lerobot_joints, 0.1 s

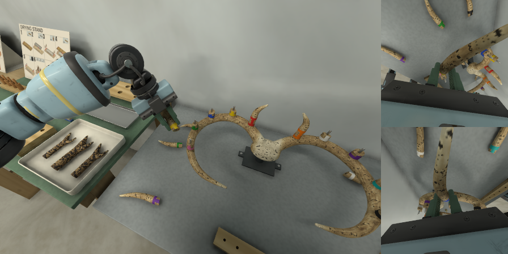R joints 114 107 -90 104 -62 71 -92, 364 -535 175, 30 42 -85, -95 17 -25, 21. L joints 108 29 -70 91 -84 84 -95, 537 56 209, -4 -42 -90, 43 -83 37, 22. Torso joints 395. Base. Head 0 46. Camera 199 0 540, 70 0 -72, 0 -100 0
{"right_j1.pos": 114.1, "right_j2.pos": 107.2, "right_j3.pos": -89.8, "right_j4.pos": 104.5, "right_j5.pos": -62.1, "right_j6.pos": 70.7, "right_j7.pos": -91.7, "right_grip.pos": 19, "left_j1.pos": 107.7, "left_j2.pos": 28.5, "left_j3.pos": -70.2, "left_j4.pos": 90.8, "left_j5.pos": -84.4, "left_j6.pos": 84.3, "left_j7.pos": -94.6, "left_grip.pos": 20, "t1.pos": 394.8, "forward.pos": 0.0, "left.pos": 0.0, "turn_left.pos": 0.0, "pan.pos": -0.1, "tilt.pos": 45.7}

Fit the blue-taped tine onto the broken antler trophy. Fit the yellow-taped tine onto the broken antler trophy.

{"right_j1.pos": 114.2, "right_j2.pos": 105.7, "right_j3.pos": -84.8, "right_j4.pos": 108.7, "right_j5.pos": -66.8, "right_j6.pos": 72.3, "right_j7.pos": -87.1, "right_grip.pos": 1, "left_j1.pos": 111.0, "left_j2.pos": 24.2, "left_j3.pos": -71.0, "left_j4.pos": 88.4, "left_j5.pos": -88.2, "left_j6.pos": 84.4, "left_j7.pos": -99.9, "left_grip.pos": 1, "t1.pos": 394.7, "forward.pos": 0.2, "left.pos": -0.1, "turn_left.pos": 0.0, "pan.pos": -0.1, "tilt.pos": 45.7}
